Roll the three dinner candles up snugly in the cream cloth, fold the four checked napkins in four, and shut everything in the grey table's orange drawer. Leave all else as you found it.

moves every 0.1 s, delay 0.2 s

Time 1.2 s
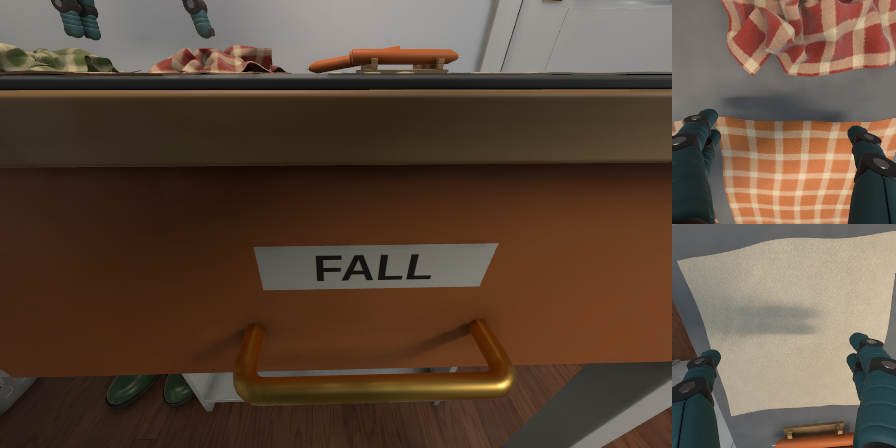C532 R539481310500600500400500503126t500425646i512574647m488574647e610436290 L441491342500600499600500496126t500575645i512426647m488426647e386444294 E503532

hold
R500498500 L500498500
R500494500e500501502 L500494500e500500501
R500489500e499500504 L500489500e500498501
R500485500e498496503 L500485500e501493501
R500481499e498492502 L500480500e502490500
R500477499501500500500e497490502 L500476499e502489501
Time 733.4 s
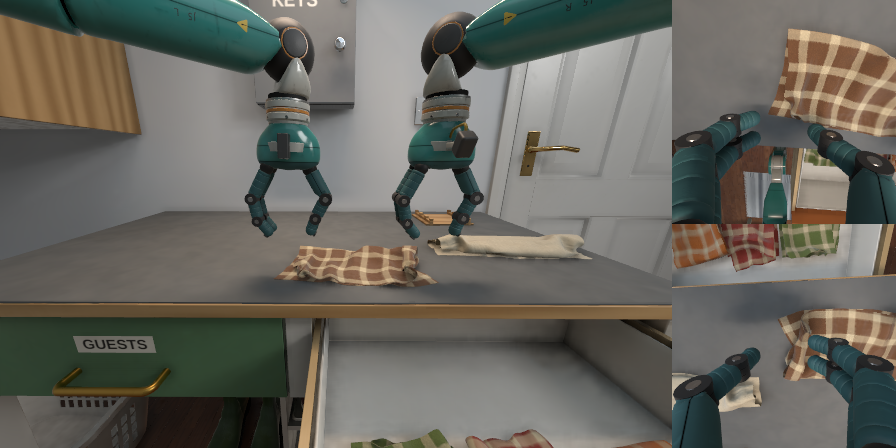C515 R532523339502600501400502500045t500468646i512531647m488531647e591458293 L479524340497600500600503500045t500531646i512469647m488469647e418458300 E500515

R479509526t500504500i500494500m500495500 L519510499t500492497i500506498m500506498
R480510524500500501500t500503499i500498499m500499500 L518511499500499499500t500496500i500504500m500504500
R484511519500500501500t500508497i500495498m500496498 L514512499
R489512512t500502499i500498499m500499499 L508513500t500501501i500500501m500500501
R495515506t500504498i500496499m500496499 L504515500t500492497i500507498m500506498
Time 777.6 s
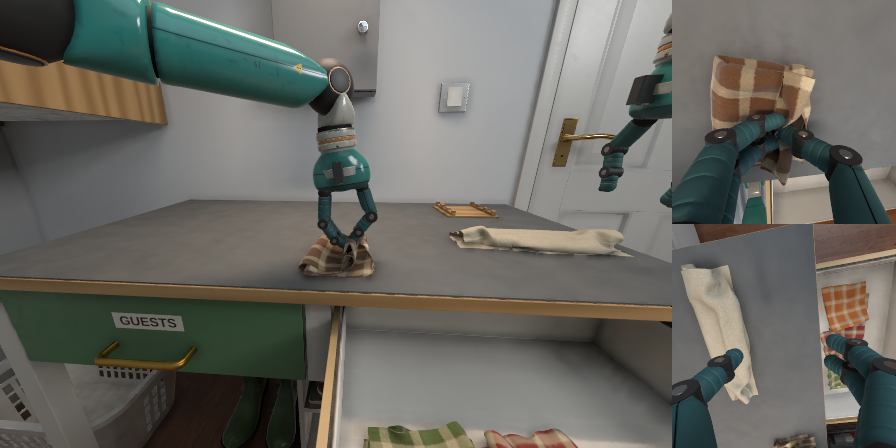C518 R602513332500600500482500402084t500449646i512550646m488550646e626454260 L507538347515599498598485489000t500503642i512493645m488493645e435471307 E504517

L502507500500500502500
L502505500501500505500
L506502500501500506500t500490494i500510495m500510495
L509502499501500505500t500502500i500501499m500501499
L508501499500500504500t500514503i500491501m500491501
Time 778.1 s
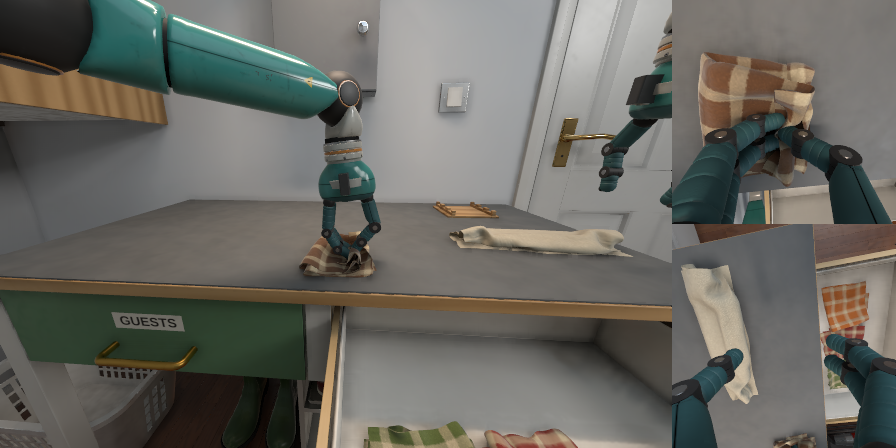C518 R602513332500600500481500402084t500449646i512550646m488550646e627454260 L508542346511599499599489489000t500503642i512493645m488493645e438473307 E504517

L505501499500500503500t500513504i500493502m500493502
L503501499500500502500t500516503i500487501m500487501
L502501500500500502500t500507501i500490501m500491501
L502501500500500502500t500507500i500487501m500488501
L503501500i500489501m500490501
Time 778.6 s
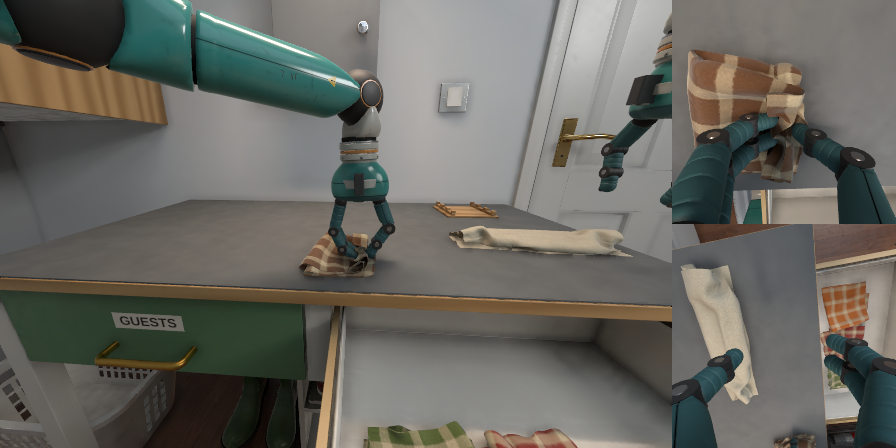C518 R602513332500600500481500402084t500449646i512550646m488550646e626454260 L511542346505600500599495489017t500519645i512484646m488484646e445472307 E504517

L503501500500500501500t500505500i500488501m500488501
L502502500500500501500t500505500i500489500m500489500
L502502500t500505500i500490500m500489500
L502502500t500506500i500490500m500489500
L502501500t500504500
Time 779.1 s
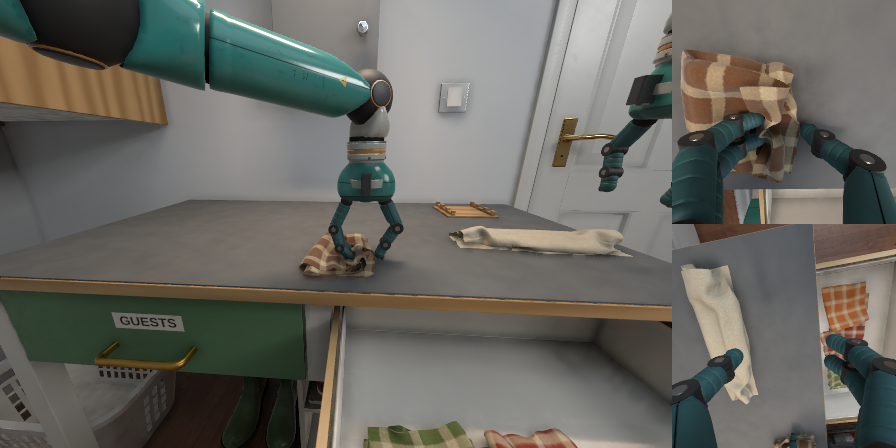C518 R602513332500600500482500402084t500449646i512550646m488550646e626454260 L513542346502600500599498489038t500526645i512471646m488472646e448472307 E504517

L502501500500500500500t500505500i500492500m500491500
L502501500
L501501500i500497501m500496501
L500497500500500500500i500499501m500498501
L500493500i500501501m500500501
